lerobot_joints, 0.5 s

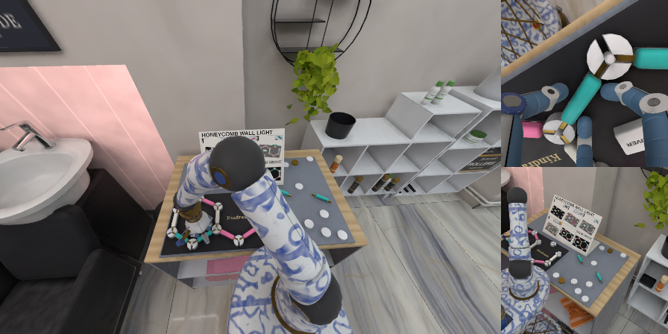R joints -41 35 13 114 -10 36 30, 304 322 34, -7 -4 -100, 86 50 -8, 41, tips 0 -29 147, 25 15 147, -25 15 146. Torso joints 504. Base. Head -4 47. Camera 19 146 748, 68 -5 -73, -7 -100 0
{"j1.pos": -41.3, "j2.pos": 35.3, "j3.pos": 12.7, "j4.pos": 113.6, "j5.pos": -9.5, "j6.pos": 36.4, "j7.pos": 29.6, "grip.pos": 29, "thumb_x.pos": 0.0, "thumb_y.pos": -28.8, "thumb_z.pos": 146.8, "index_x.pos": 24.8, "index_y.pos": 14.6, "index_z.pos": 146.8, "middle_x.pos": -24.7, "middle_y.pos": 14.6, "middle_z.pos": 146.5, "t1.pos": 504.2, "forward.pos": 0.0, "left.pos": 0.0, "turn_left.pos": 0.0, "pan.pos": -4.1, "tilt.pos": 47.2}

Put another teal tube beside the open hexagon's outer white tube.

{"j1.pos": -39.4, "j2.pos": 31.2, "j3.pos": 13.5, "j4.pos": 114.8, "j5.pos": -8.4, "j6.pos": 39.3, "j7.pos": 28.1, "grip.pos": 30, "thumb_x.pos": 0.0, "thumb_y.pos": -28.8, "thumb_z.pos": 147.1, "index_x.pos": 25.4, "index_y.pos": 14.8, "index_z.pos": 146.8, "middle_x.pos": -24.9, "middle_y.pos": 14.8, "middle_z.pos": 146.5, "t1.pos": 504.3, "forward.pos": 0.0, "left.pos": 0.1, "turn_left.pos": 0.0, "pan.pos": -4.2, "tilt.pos": 47.1}
